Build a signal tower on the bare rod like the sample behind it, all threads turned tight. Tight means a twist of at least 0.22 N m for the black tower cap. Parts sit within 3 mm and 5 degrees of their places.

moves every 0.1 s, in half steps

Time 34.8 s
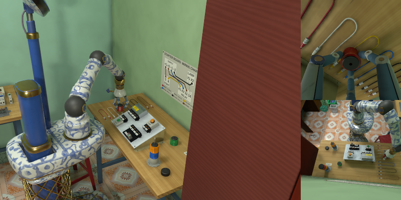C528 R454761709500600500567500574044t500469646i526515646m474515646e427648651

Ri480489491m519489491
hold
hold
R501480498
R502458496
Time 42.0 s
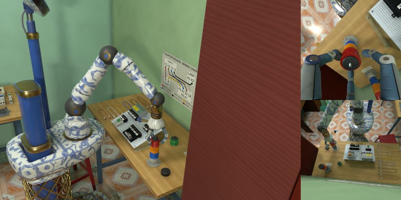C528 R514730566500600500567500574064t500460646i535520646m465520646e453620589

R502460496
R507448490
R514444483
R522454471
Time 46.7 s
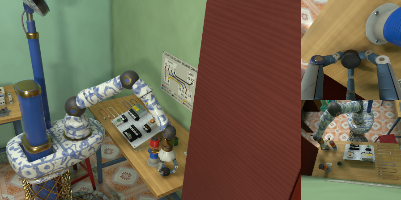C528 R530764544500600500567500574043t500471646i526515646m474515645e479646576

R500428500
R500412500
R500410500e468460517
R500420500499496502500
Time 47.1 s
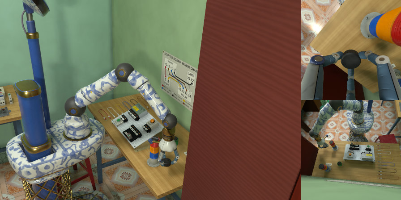C528 R530748544500600500567499574043t500471646i526515646m474515645e472637579

R500434500499482502500
R500446500500470500500
R497454501500464500500
R497454505499462502500
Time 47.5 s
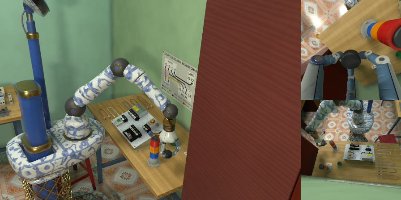C528 R530733544500600500551500586043t500471646i526515646m474515645e467631578

R496454507499462502500i482489492
R495454509500462500500
R494452511500462500500
R491454513502462501500
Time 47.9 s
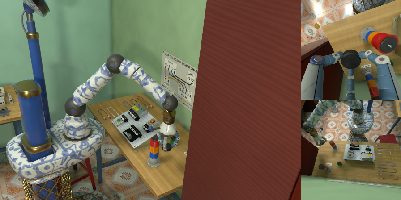C528 R529724546500600500528500596043t500471646i526515646m474515645e462626578

R490456515502462501500
R489458517500464500500
R486460522500464500500
R484462525500462500500
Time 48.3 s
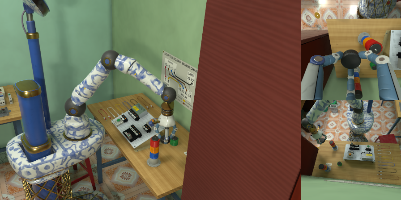C528 R526714550500600500497500600043t500471646i526515646m474515645e456621578

R481466526499462502500
R479468530499462502500
R478472531500464500500
R477474533500464500500
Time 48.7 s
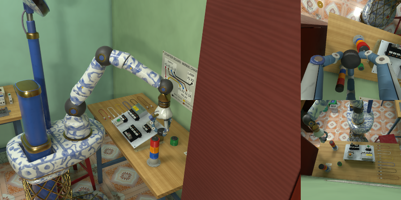C528 R522707556500600500468501595043t500471646i526515646m474515645e448617579

R476478535502462501500
R476482535502462501500
R476492535499464502500
R476502535499464502500
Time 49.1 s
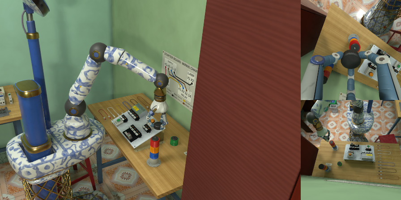C528 R517703564500600500443500582043t500471646i526515646m474515645e442613580

R485518524500472500500
R492528511502482501500
R495522504502490501500
hold
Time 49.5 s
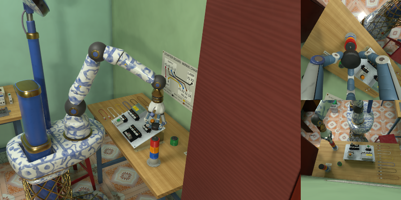C528 R515707567500600500431500573043t500471646i526515646m474515645e441613580

hold
hold
R503514495t500514495i483489492m517489493
R501530489t500513496i484489493m516490494
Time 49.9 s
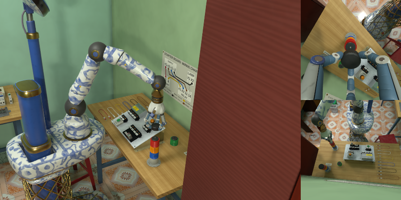C528 R514709567500600500431500572043t500471646i526515646m474515646e441613580

R501546489t500512496i485490494m515491494
R499554493m514491494
R499546497t500512496i486491494
R498534499m513492495
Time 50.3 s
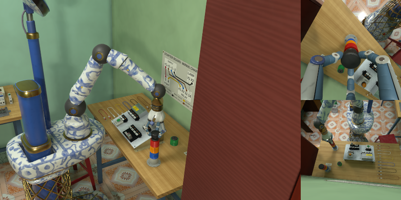C528 R515718565500600500431499572043t500470646i526514646m474515646e446615580

R500522500t500511496i487492495
R500516500
R500510500
hold
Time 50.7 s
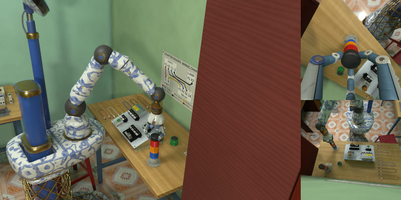C528 R514723566500600500431500572043t500470646i526515646m474515646e448616580

hold
R500500500500522500500
R500500500500548500500
R500500500500576500500
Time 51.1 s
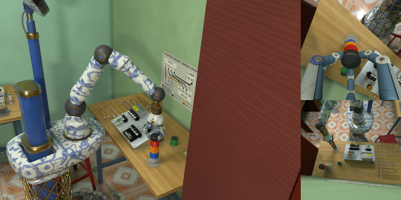C528 R514723566500600500444500583043t500470646i526515646m474515646e448616580

R500500500500596500500e505504525
R500500500500604500500
R500500500500604500500
R500500500500606500500
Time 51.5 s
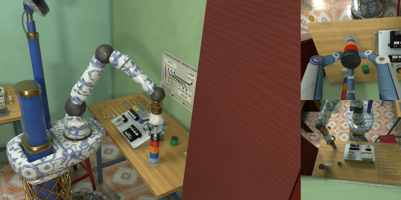C528 R514723566500600500516500599043t500470646i526515646m474515646e448617585

R500500500500606500500
R500500500500606500500
R500500500500606500500
R500500500500606500500
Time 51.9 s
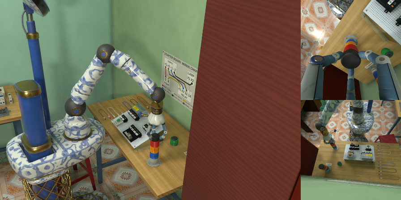C528 R514723566500600500582500557043t500470646i526514646m474515646e449618590

R500500500501606498500
R500500500501608498500e506508531
R500500500500606500500
R500500500500606500500
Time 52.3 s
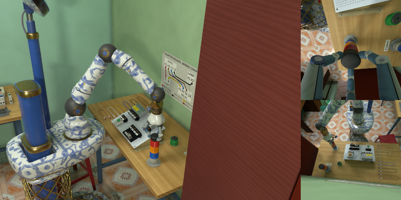C528 R514723566500600500598500481043t500470646i526514646m474515646e451620596

R500500500500606500500
R500500500500606500500
R500500500500606500500
R500500500500606500500
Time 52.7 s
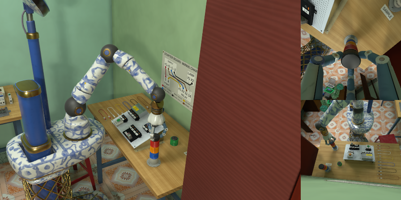C528 R514723566500600500555501417043t500470646i526514646m474515646e452622602

R500500500498606499500e509520539
R500500500498606499500
R500500500500606500500
R500500500500606500500
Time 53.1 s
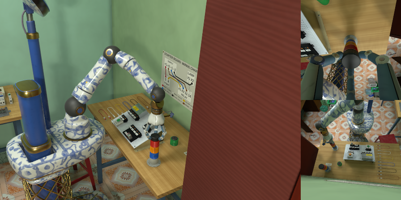C528 R514723566500600500479500402043t500470646i526514646m474515646e455627609

R500500500498606499500e512530541
R500500500498606499500
R500500500500604500500t500508498i489494496m509493496
R500498500500584500500t500503499i496498499m503498499
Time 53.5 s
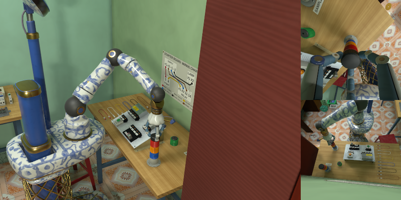C528 R514723566500600500415500447044t500470646i526514646m474515646e457633617

R500498500500558500500t500499500i501500500m499500500
R500500500500510500500t500499500i501500500m499501500
R499500497500466500500t500498500i501501500m499501500e498492492
R499500497500428500500t500498500i502501500m498501500
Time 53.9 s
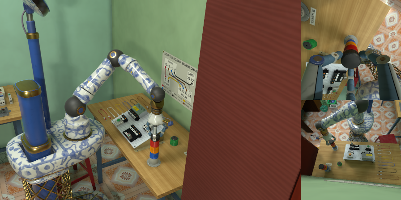C528 R514723565500600500410500457048t500468646i528516646m472516646e458634618

R500500500500406500500t500496500i503501500m497502500
R500498500500398500500
R500498500500396500500i502501500
R500500500500394500500t500499500i501502500m499501500e489476469
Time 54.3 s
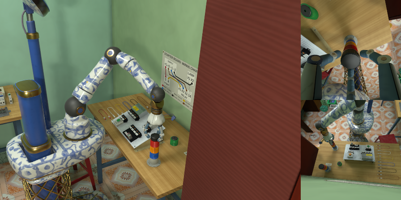C528 R514723565500600500462500408054t500464646i531517646m469518646e455628611

R500500500500394500500t500499500i501502500m499501500
R500498500500396500500
R500498500500396500500
R500500500499396502500i501500500
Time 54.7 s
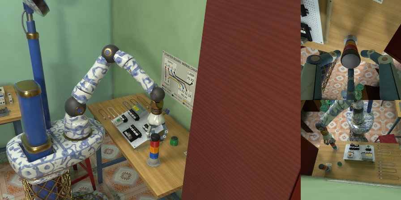C528 R514723565500600500539500408057t500463646i532518646m468518646e453623603

R500500500499396502500
R500498500500396500500
R500498500500398500500
R500500500500396500500e495492477
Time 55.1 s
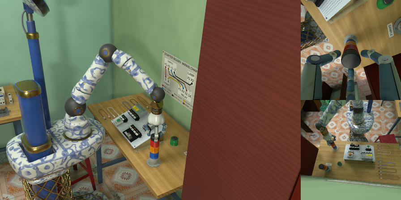C528 R514723565500600500593500463057t500463646i532518646m468518646e451620596

R500500500500396500500
R500500500500396500500
R500500500499398502500
R500500500499396502500
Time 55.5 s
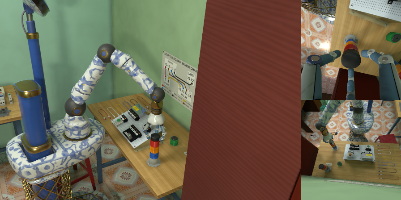C528 R514723565500600500592500539057t500463646i532518646m468518646e450618591

R500500500500396500500
R500498500500396500500
R500498500500396500500
R500500500500398500500
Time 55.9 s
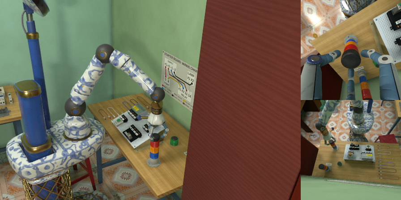C528 R514723566500600500537500593057t500463646i532518646m468518646e448617586

R500500500500396500500
R500500500500396500500
R500500500499396502500e499498488
R500500500499396502500
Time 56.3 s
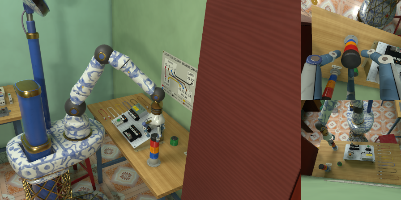C528 R514723565500600500461500592057t500463646i532518646m468518646e448616582

R500500500500400500500t500502500i498499500m502499500
R500498500501418498500t500508500i493496500m506496500
R500498500500440500500t500501500i499500500m501499500
R500500500500468500500t500504499i493497498m506496498
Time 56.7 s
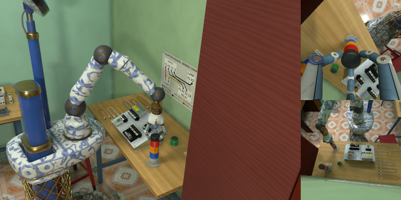C528 R514723565500600500415500552049t500468646i528516646m472516646e448616579

R500500500500490500500t500503500i497499500m503499500
Ri497498501m503498501
R500500500t500499501i500500501m500501501
R500500500500504500500t500503499i494496498m506497498
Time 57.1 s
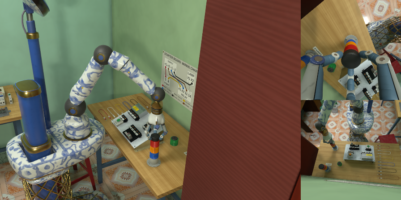C528 R515723565500600500412500548047t500469647i528516647m472516647e448616579

R500500500500522500500t500508497i488493495m512493495
R500500500500546500500t500511496i485492494m515492494
R500500500500572500500
R500498500500594500500m513492495
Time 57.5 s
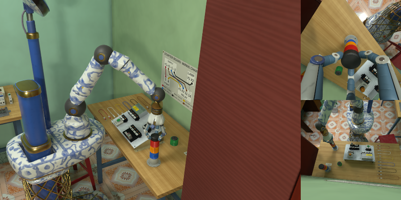C528 R514723565500600500433500574043t500471646i526514646m474515646e448616580

R500498500500602500500
R500498500500604500500m512492495
R500498500500606500500e503502524
R500498500500606500500
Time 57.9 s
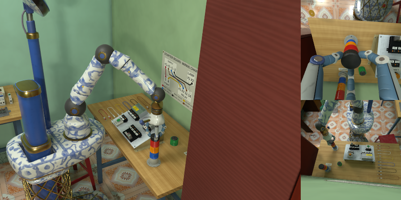C528 R514723565500600500504500600043t500470646i526514646m474515646e449617584

R500498500500604500500
R500498500501604498500
R500498500500604500500
R500498500500606500500
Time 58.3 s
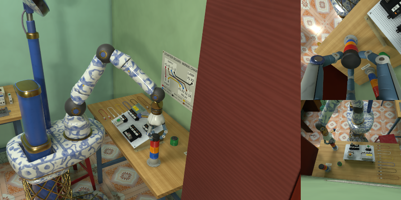C528 R514723566500600500574500568043t500470646i526514646m474515646e449618589

R500498500500604500500
R500498500500604500500e504508530
R500498500500604500500
R500496500500604500500i485495495m512492495
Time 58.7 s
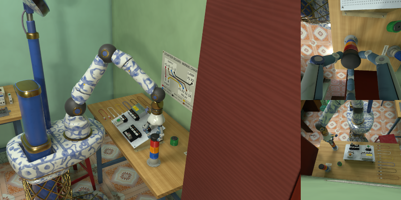C528 R514723566500600500600500496043t500470646i526514646m474515646e451619594

R500498500500606500500
R500498500498604499500
R501496498499604497500
R499496497501604498500e506516535
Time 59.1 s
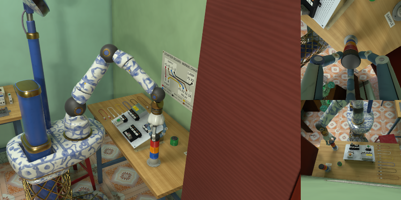C528 R514723566500600500575500434043t500470646i526515646m474515646e452621600

R498498499500606500500
R500498500500604500500
R498496499500604500500
R498498499500606500500
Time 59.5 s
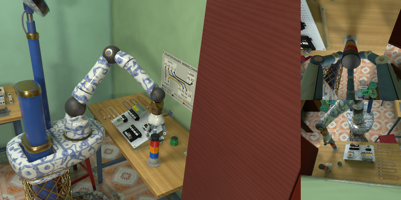C528 R515723566500600500495500400043t500470646i526515646m474514646e454626608

R498498499500604500500
R498496499500604500500
R498496499500604500500e513530539
R498498499500600500500t500507497i490495496m510495496
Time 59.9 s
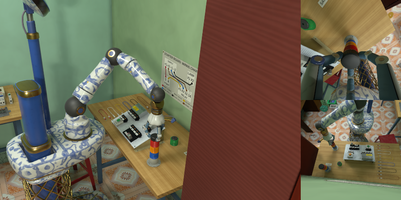C528 R515723566500600501433500425043t500470646i526515646m474514646e457631615

R500498500500582500500t500503499i497498499m504498499
R500496500499556502500t500499500i501500500m499500500
R498496499499510502500t500499500i501501500m499500500
R500498500500466500500t500498500i501501500m498500500
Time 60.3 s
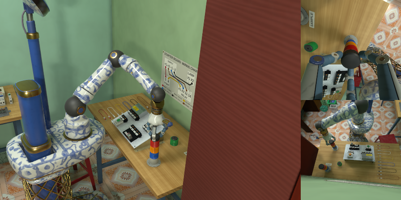C528 R515723566500600500405500468047t500469646i527515646m472515646e458635619

R498498499500428500500t500498500i501501500m498501500
R500500500500406500500t500496500i503502500m497502500
R500500500500396500500t500497500e487474470
R500498500500394500500i503502500
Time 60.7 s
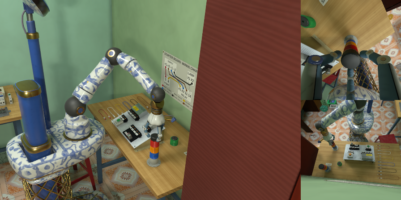C528 R514723565500600500445500417054t500465646i530517647m469517646e456629613

R500498500500396500500m499501500
R500498500500396500500t500499500m499501500
R500500500500396500500
R500500500500398500500i501500500m500501500
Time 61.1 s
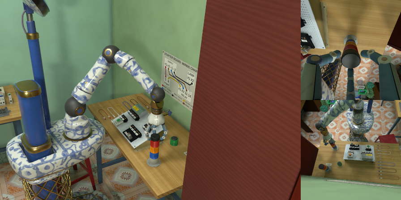C528 R514723566500600500520500402057t500463646i531518647m468518646e453624605

R500500500500396500500m500501500
R500498500500396500500e494486474
R500498500500396500500
R500500500500396500500
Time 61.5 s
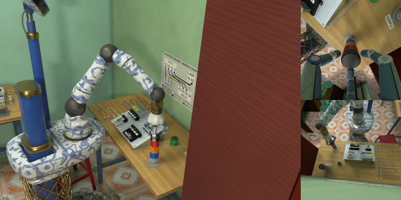C528 R514723566500600500584500445057t500463646i532518647m468518646e451620598

R501500498499396502500
R500498500499396502500
R500500500500396500500
R500500500500398500500
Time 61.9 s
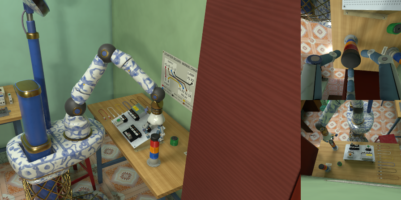C528 R514723565500600500599500511057t500463646i532518647m468518646e450618592

R500500500500396500500
R499500502500396500500
R500498500500396500500
R500498500499396502500
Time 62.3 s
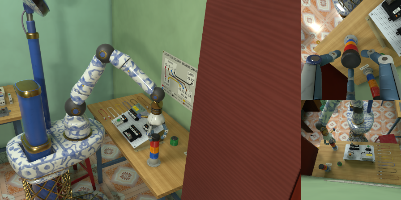C528 R514723565500600500555500584057t500463646i532518647m468518646e449617587

R500500500499396502500e499500488
R500500500500396500500
R500500500500396500500
R500498500500396500500
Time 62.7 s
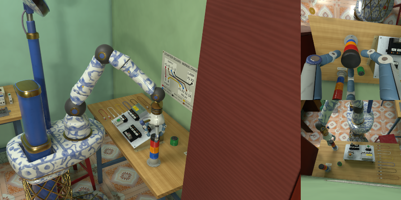C528 R514723566500600500490500599057t500463646i532518647m468518646e448617583

R500498500500396500500
R500500500500400500500t500502500i498499500m502499500
R500500500500418500500t500507500i493496500m507496500
R500500500500440500500t500501500i498499500m501499500
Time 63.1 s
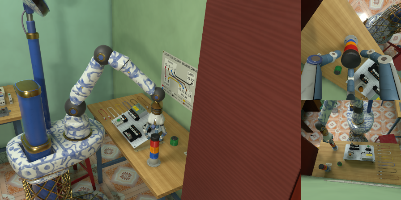C528 R514723565500600500421500561053t500466646i530517647m470517646e448616579

R500500500500468500500t500504499i493496498m507496498
R500500500500490500500t500503500i497498500m500500501
Ri499500500m500501500
Rt500499501i499500500m501500500
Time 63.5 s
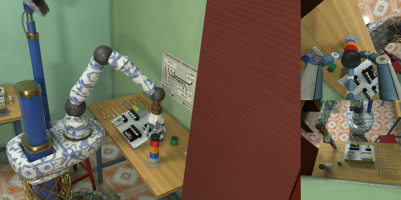C528 R514723565500600500412500548048t500469646i528516647m472516647e447616578

R500500500500504500500t500503499i493496497m508495497
R500500500500522500500t500508497i487492495m514492495
R500500500500546500500t500511496i485491494m515491494
R500500500500574500500
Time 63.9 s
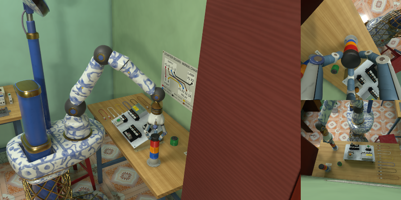C528 R514723566500600500422500562045t500470646i527515646m474516646e448616579

R500498500500594500500i485493495
R500498500500602500500
R500498500500604500500
R500498500500604500500e505502525
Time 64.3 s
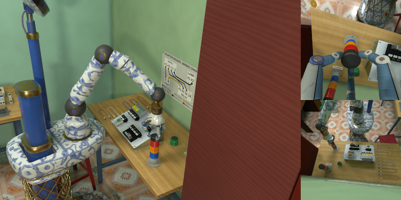C528 R514723566500600500484500599044t500470646i527514646m474515646e448617583

R500498500500604500500
R500498500500604500500
R501498498501604498500
R500498500500604500500
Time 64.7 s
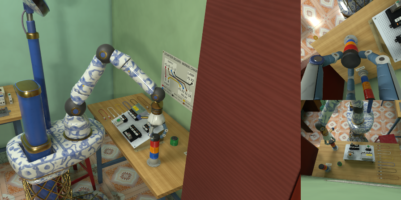C528 R514723566500600500550500586044t500470646i527514646m474515646e449617587

R500498500500606500500
R500498500500604500500i484494495m513491495
R500498500500604500500
R500500500500604500500e506510531
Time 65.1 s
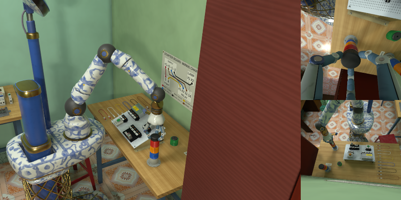C528 R514723566500600500599500516044t500470646i526515646m473515646e450619592

R501498498498604499500
R500498500498604499500
R498500499500604500500
R499498497500606500500
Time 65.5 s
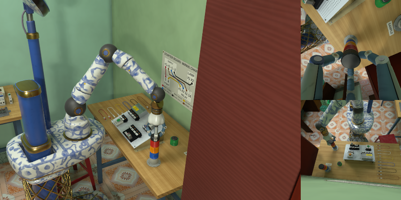C528 R514723566500600500581500441044t500470646i526515646m473515646e451621599

R498498499500606500500
R498498499500604500500e508516536
R498498499500602500500
R500500500500602500500
